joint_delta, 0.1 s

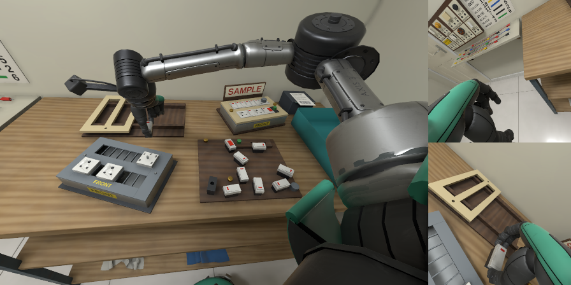R joints 117 40 -110 108 64 -80 95, 552 -135 112, 0 1 -100, 92 -40 0, 41, tips 15 20 124, 24 76 125, 6 75 125, -10 42 56, -22 42 51. L joints 81 107 -62 106 98 -63 0, 422 520 194, 0 0 -100, -100 0 0, 33, tips 15 -13 124, 15 -80 126, 6 -43 74, -10 -40 66, -21 -39 60. Torso joints 229. Base. Head -35 37. Camera 133 -50 434, 56 -46 -68, -57 -82 8

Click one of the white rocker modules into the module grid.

R474358523378529430596486t501511498i500495499m500494498r500500501l501500500 L500500499499501501499501t500500500i500499500m500500501r500500501l500500501 B500500500
